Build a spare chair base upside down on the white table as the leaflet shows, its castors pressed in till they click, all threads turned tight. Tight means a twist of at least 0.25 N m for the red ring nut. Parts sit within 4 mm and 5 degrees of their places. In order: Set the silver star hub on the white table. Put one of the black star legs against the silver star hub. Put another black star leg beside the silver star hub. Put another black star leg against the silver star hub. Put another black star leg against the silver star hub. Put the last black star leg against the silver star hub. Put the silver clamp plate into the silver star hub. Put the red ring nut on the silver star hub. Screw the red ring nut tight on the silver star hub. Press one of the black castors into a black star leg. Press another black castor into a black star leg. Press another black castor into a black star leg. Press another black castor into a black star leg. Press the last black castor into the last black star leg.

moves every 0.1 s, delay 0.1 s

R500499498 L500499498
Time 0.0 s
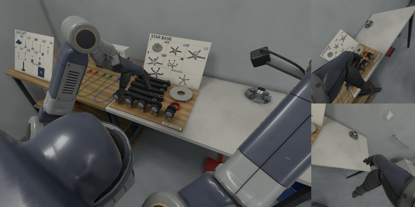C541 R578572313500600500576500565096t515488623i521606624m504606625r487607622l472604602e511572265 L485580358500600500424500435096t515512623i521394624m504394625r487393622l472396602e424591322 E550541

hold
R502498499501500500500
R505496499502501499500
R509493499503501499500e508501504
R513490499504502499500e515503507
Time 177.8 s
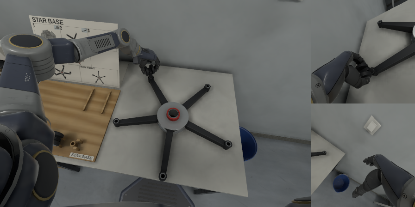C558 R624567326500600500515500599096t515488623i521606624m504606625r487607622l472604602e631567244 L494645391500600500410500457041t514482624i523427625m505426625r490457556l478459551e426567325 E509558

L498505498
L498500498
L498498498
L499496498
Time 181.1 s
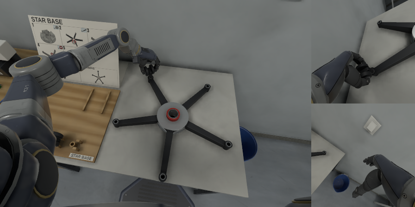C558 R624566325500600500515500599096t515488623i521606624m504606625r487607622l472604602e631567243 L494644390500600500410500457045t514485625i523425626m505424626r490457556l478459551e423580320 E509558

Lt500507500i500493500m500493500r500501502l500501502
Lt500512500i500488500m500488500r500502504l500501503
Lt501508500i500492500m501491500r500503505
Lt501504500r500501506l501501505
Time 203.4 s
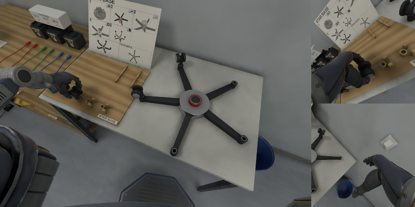C558 R624566326500600500515500599096t515488623i521606624m504606625r487607622l472604602e632567244 L408644356500600500461500408041t515482624i524425625m506425625r490460561l480461555e381579258 E509558

L500497499
L500488499r500499497l500499498e498492500
L501478499e497487501
L504470497e496482499
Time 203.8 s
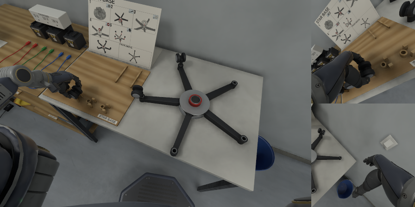C558 R624566326500600500515500599096t515488623i521606624m504606625r487607622l472604602e632567243 L408642356500600500461500408041t515482625i524426625m507426625r490460559l479460553e380577258 E509558

L512468495500501500500r499499499l500499499e496481498
L531475491500504499500e497483501
L550484489500508499500
L563491491500514500500r500499499l500499499
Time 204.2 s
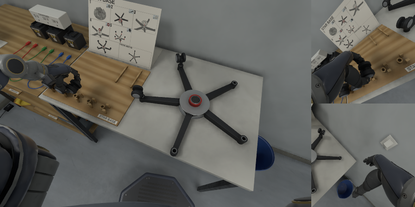C558 R624566326500600500515500599096t515488623i521606624m504606625r487607622l472604602e632567244 L415631354500600500459500409041t515482625i524426625m507426625r490459557l478459552e379570257 E509558

L568495493500520500500e504499532
L570497493500525500500e506500538
L569498491500527500500e510502542
L566499486500527499500e513506540
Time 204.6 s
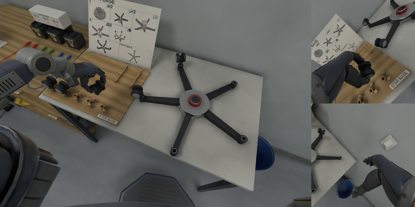C558 R624566326500600500515500599096t515488623i521606624m504606625r487607622l472604602e631567244 L444628351500600500435500424041t515482625i524426625m507426625r490458556l478458551e380568270 E509558

L563499481500527499500e516507539
L560499475500527499500e518507537
L555499469500528499500e519506534
L550499461501528499500e520506530
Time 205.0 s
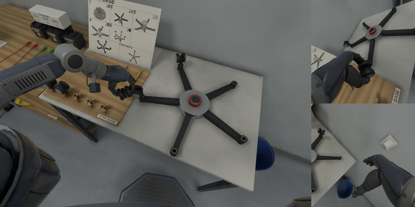C558 R624566326500600500515500599096t515488623i521606624m504606625r487607622l472604602e631567243 L473628343500600499409500458041t515482625i524426625m507426625r490458556l478458551e387571287 E509558

L546499454501527500500e519506527
L542499448500527500500e521504527
L539500444499527499500e523504527
L536501443499526499500e527504528
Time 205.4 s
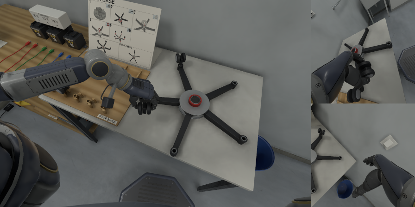C558 R624566326500600500515500599096t515488623i521606624m504606625r487607622l472604602e631567243 L494628324500600500400500499041t515482625i524426625m507426625r490458556l478458551e395573300 E509558

L533502445500523500500
L529504451500518500500
L527506458500513499500
L524508466500508499500
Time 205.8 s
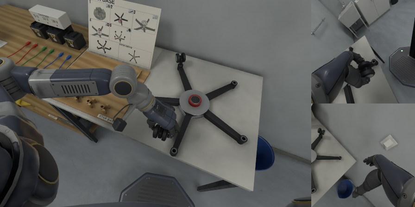C558 R624566326500600500515500599096t515488623i521606624m504606625r487607622l472604602e631567243 L509629300499600500406499534041t515482625i524426625m507426625r490458556l478458551e409575313 E509558

L519511475500504500500e527506514
L513513484e519507508
L507513492500501499500e510509502
L503507497e504505500
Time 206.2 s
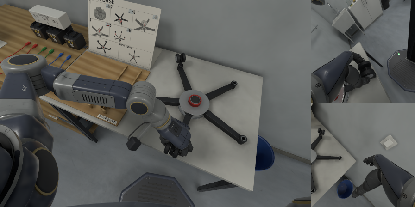C558 R624567326500600500515500599096t515488623i521606624m504606625r487607622l472604602e631567243 L518634289499600500409499542041t515482625i524426625m507426625r490458556l478458551e420578319 E509558

hold
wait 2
L499499499
hold
L498500499
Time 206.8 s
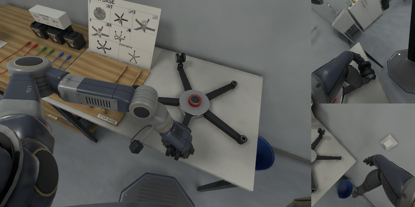C558 R624567326500600500515500599096t515488623i521606624m504606625r487607622l472604602e631567243 L519636289500600500409500542041t515482625i524426625m507426625r490458556l478458551e421579319 E509558

hold
hold
hold
L499502500
L499506501500499500500
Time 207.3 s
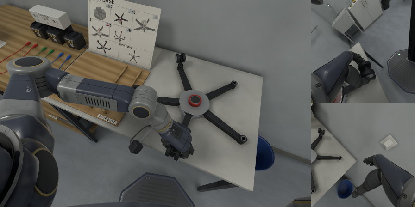C558 R624567326500600500515500599096t515488623i521606624m504606625r487607622l472604602e631567243 L519637289500600500409500542041t515482625i524426625m507426625r490458556l478458551e421580319 E509558

L498509500
L498511499
L499511499
L499511499
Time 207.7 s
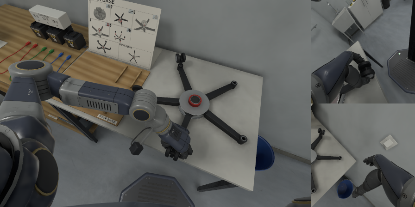C558 R624567326500600500515500599096t515488623i521606624m504606625r487607622l472604602e631567243 L519641289500600500409500541041t515482625i524426625m507426625r490458556l478458551e421581318 E509558

L499510499
L499508499
L499507499
L499509500
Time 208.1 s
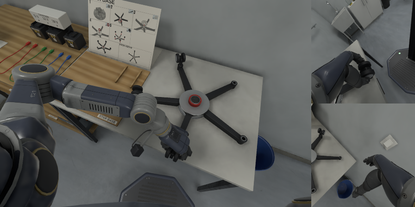C558 R624567326500600500515500599096t515488623i521606624m504606625r487607622l472604602e631567243 L519644289501600500409501541041t515482624i524426625m507426625r490458556l478458551e421584318 E509558

L499510500
L499510500
L498511500
hold
hold
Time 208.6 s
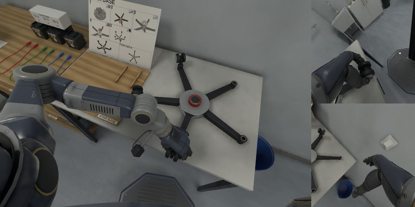C558 R624567326500600500515500599096t515488623i521606624m504606625r487607622l472604602e631567244 L520645289501600500409501541041t515482624i524427625m507426625r490458556l478458551e421584318 E509558

L498504500
L498499500
L498497500
L498496500
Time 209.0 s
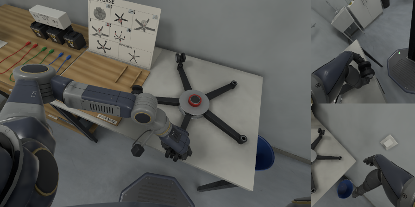C558 R624567326500600500515500599096t515488623i521606624m504606625r487607622l472604602e631567244 L519644289500600500409500541041t515482624i524426625m507426625r490458556l478458551e421584318 E509558

hold
hold
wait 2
L499499499
hold
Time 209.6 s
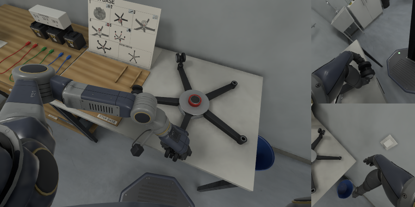C558 R624566326500600500515500599096t515488623i521606624m504606625r487607622l472604602e631567243 L519644289500600500409500541041t515482624i524426625m507426625r490458556l478458551e421584317 E509558

hold
hold
L499499499
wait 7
L499500499t503465490i498518496m499517494
Lt501486498i499507499m500507498
Lt500501500i500499500m500499500
Lt500502500i500498500m500498500
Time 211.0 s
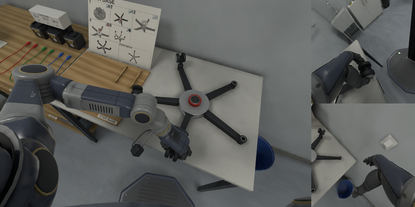C558 R624567326500600500515500599096t515488623i521606624m504606625r487607622l472604602e631567243 L519644289500600500409500541043t515483624i524426626m507426625r490458556l478458551e421584317 E509558

Lt500502500i500497500m500497500
Lt500503500i500496500m500496500
Lt500510500i500490500m500490500r500502503l500500502
Lt500510500i500490500m500490500r500502506l501502505
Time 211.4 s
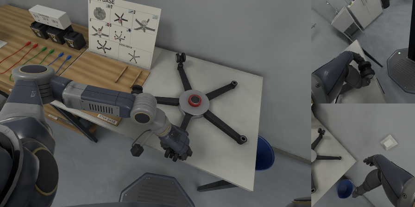C558 R624567326500600500515500599096t515488623i521606624m504606625r487607622l472604602e631567243 L519645289500600500409500541050t515487624i524422626m507421625r490458556l478458551e421584317 E509558

Lt500507500r500500505l500502503
Lt500502500r500500503l501502505
L499498499t500499500r500500502l500501504
L499490499r500500502l501501504
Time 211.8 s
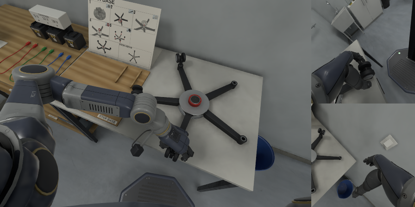C558 R624567326500600500515500599096t515488623i521606624m504606625r487607622l472604602e631567243 L519644289500600500409500541067t515495624i524413626m507413625r490459562l478460556e421584317 E509558

L499479499r500500502
L499471500r500500502
L497467501r500500502
L485471511500499500500
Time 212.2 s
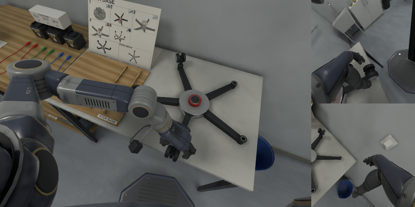C558 R624567326500600500515500599096t515488623i521606624m504606625r487607622l472604602e631567243 L519635289500600500409500541066t515494624i524413626m507413625r490459564l479461559e421581318 E509558

L471479524500497500500r500500501e466483485
L462487536500493500500
L459492544500489500500
L458496547499484501500
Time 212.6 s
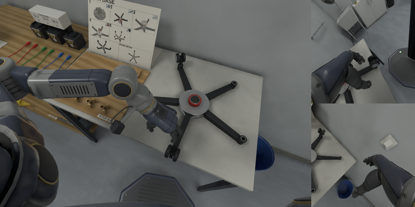C558 R624567326500600500515500599096t515488623i521606624m504606625r487607622l472604602e631567243 L506626302501600500406500534066t515494624i524413626m507413625r490459566l479461559e407574312 E509558

L459498549500480501500e468496467
L459499549500478500500e474495469
L459500547500478500500e479497472
L457500544500477501500e483498474
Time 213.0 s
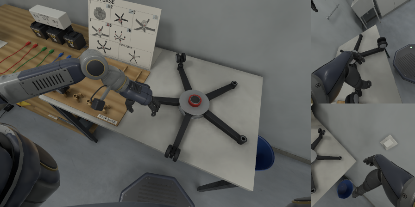C558 R624566326500600500515500599096t515488623i521606624m504606625r487607622l472604602e631567243 L485625326501600499400501500066t515494624i524413626m507413625r490459566l479461559e390573293 E509558

L455500542501477501500e485497475
L452500538501477500500e487497475
L450499533500477500500e488498475
L448499528500477501500e489497475
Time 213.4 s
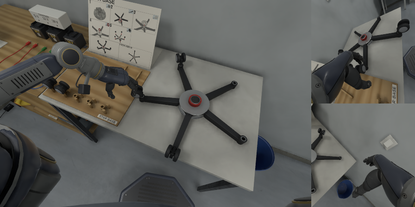C558 R624567326500600500515500599096t515488623i521606624m504606625r487607622l472604602e631567243 L464625343501600500407500464066t515494624i524413626m507413625r490459566l479461559e384572281 E509558

L446500525500478501500e490497475
L443500521501478500500e492497475
L441500517501477500500e493498474
L439500513500477501500e494497475
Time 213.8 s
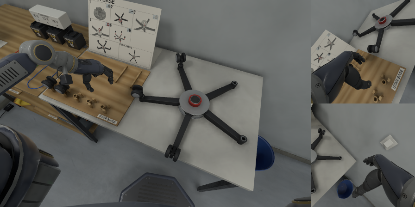C558 R624566326500600500515500599096t515488623i521606624m504606625r487607622l472604602e631567243 L442625352501600500422500438066t515494624i524413626m507413625r490459566l479461559e381571272 E509558

L439500511500477501500e495496477
L438500511500478500500e497497483
L439502510500480500500e498498486
L445504509500485501500e499500492
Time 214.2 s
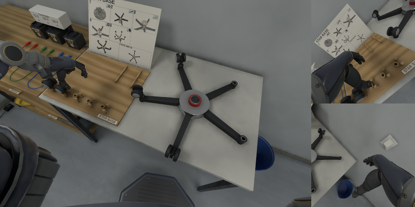C558 R624566326500600500515500599096t515488623i521606624m504606625r487607622l472604602e631567244 L415626357501600500447500415066t515494624i524413626m507413625r490459566l479461559e379570262 E509558

L452506509500489501500e501505500
L460508510500493500500e502508504
L468510509501496500500e502507507
L479512507
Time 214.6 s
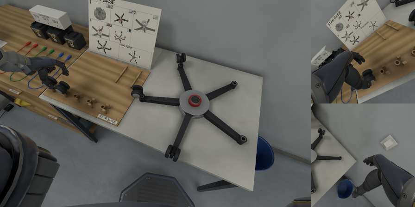C558 R624567326500600500515500599096t515488623i521606624m504606625r487607622l472604602e632567243 L395629361501600500461500408066t515494624i524413626m507413625r490459566l479461559e380572261 E509558

L488513504500499501500
L495509501
hold
L500499499
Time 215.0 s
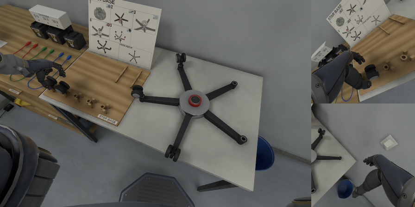C558 R624567326500600500515500599096t515488623i521606624m504606625r487607622l472604602e632567243 L390634363500600500462500407066t515494624i524413626m507413625r490459566l479461559e380575263 E509558

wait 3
L501499499
hold
L501499499
hold
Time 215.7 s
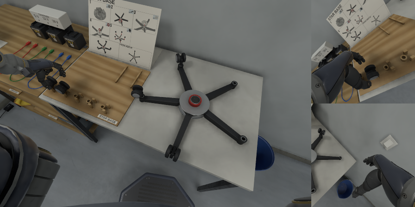C558 R624567326500600500515500599096t515488623i521606624m504606625r487607622l472604602e632567243 L390634363500600500462500407066t515494624i524413626m507413625r490459566l479461559e380575263 E509558

hold
L500505500
L500511500
L500514499500501500500
L500515499
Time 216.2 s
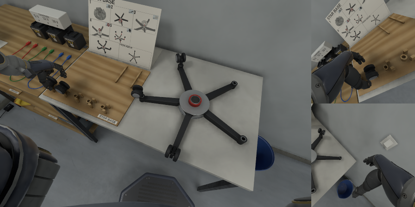C558 R624567326500600500515500599096t515488623i521606624m504606625r487607622l472604602e632567243 L390636363500600500462500407066t515494624i524413626m507413625r490459566l479461559e381577264 E509558

L500514499
L500512499
L500510499e501503501
L500507499
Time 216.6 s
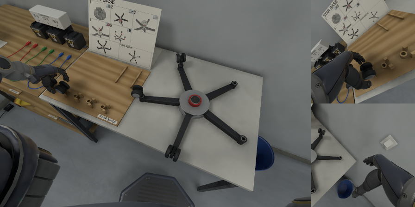C558 R624567326500600500515500599096t515488623i521606624m504606625r487607622l472604602e632567243 L390643363500600500461500408066t515494624i524413626m507413625r490459566l479461559e382581264 E509558

L500503499
hold
hold
hold
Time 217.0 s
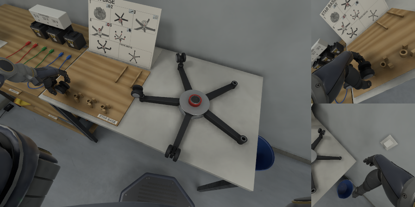C558 R624566326500600500515500599096t515488623i521606624m504606625r487607622l472604602e632567243 L390645363500600500461500408066t515494624i524413626m507413625r490459566l479461559e382581264 E509558

Lt500492500i499508500m499508500
Lt500488500i499512500m499512500
Lt500489500i500511500m500512500
Lt500490500i500512500m500512500
Lt500499500i500509500m500509500
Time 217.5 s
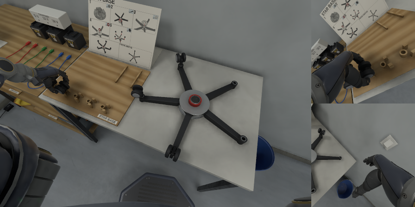C558 R624566326500600500515500599096t515488623i521606624m504606625r487607622l472604602e632567243 L390644363500600500461500408045t515484625i524424626m506424625r490459566l479461559e382581264 E509558

Lt501486498i499506499m500506498r500500499l500500499
L500500499t503469492i498512497m499512495r500500497l500500498
Lt505456484i498517494m499517492l501500497
Lt505458485i498519494r500500497
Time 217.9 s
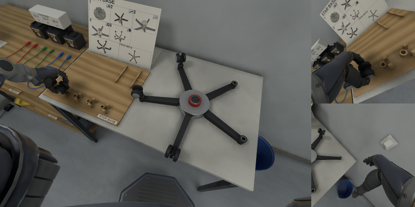C558 R624566326500600500515500599096t515488623i521606624m504606625r487607622l472604602e632567243 L390645363500600500461500408042t515483624i523426626m506426625r490459564l479461558e382581264 E509558

Lt505458484i498523493m500522492r500500497l501499497
Lt504459485i498524494
Lr500500497l500500498
Lr500500497l500500498
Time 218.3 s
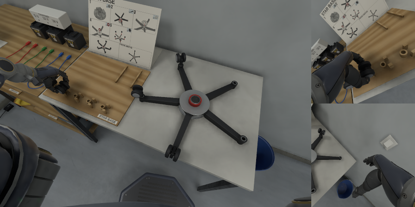C558 R624566326500600500515500599096t515488623i521606624m504606625r487607622l472604602e632567243 L390645363500600500461500408041t515481624i524425625m507425625r490459560l479460555e382581264 E509558

L500494499
L500485499
L500474499r500499498l500499498
L500466499e495481498
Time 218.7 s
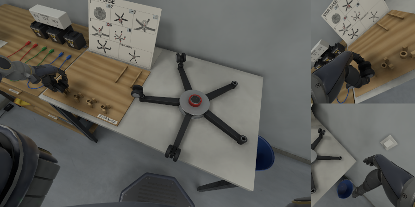C558 R624566326500600500515500599096t515488623i521606624m504606625r487607622l472604602e632567243 L390640363500600500461500408041t515482624i524426625m507425625r490460558l479460553e382580264 E509558

L508462497e495479497
L523463495r499499499l500499499e495477494
L539471494e496478497
L553482494500501500500e498483502
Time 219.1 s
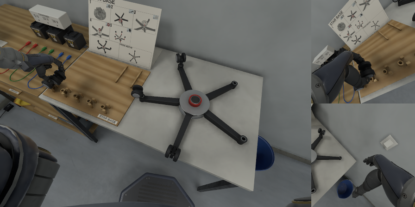C558 R624566326500600500515500599096t515488623i521606624m504606625r487607622l472604602e632567243 L397625362500600500462500408041t515482624i524426625m507425625r490458556l478459551e380571262 E509558

L562490495500502500500e500485511
L564494497500502499500e502487519
L564497499500503499500e504490525
L565498500500503500500e506491531
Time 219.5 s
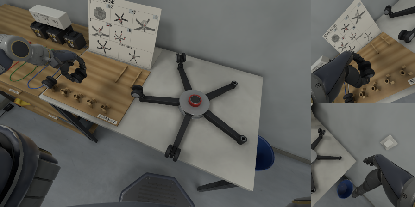C558 R624567326500600500515500599096t515488623i521606624m504606625r487607622l472604602e631567243 L424621361500600500459500409041t515482624i524426625m507425625r490458556l478459551e379564266 E509558

L565499499500504500500e510492537
L565499498500504499500e514496539
Re500500500 L564499498500503499500e518498542
L564499496500503500500e523499544
